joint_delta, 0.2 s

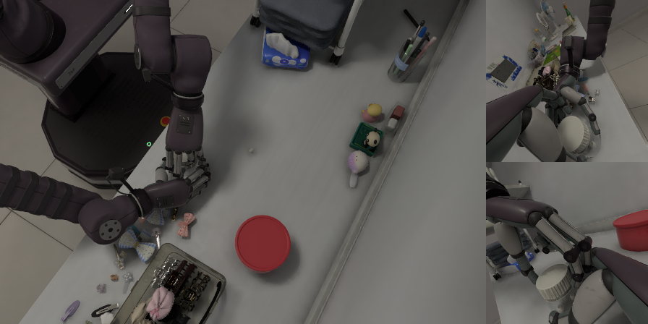R joints 55 55 27 103 -135 -45 99, 560 -194 41, -25 84 -49, 93 34 11, 54, tips 15 6 140, 21 76 141, 4 75 141, -12 72 136, -27 71 121. L joints -30 52 9 93 -6 17 -32, 558 -194 83, 0 0 -100, -35 94 0, 73, tips 15 2 140, 24 -85 141, 6 -86 140, -9 -32 69, -23 -32 61. Torso joints 476. Camera 847 -444 913, -17 33 -93, 86 51 2

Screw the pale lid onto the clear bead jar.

R500501500500500500500485t499516498i499489498m500493499r500497499l500500500 L483498481506506488520499t500500500i500500500m500500500r500500500l500500501
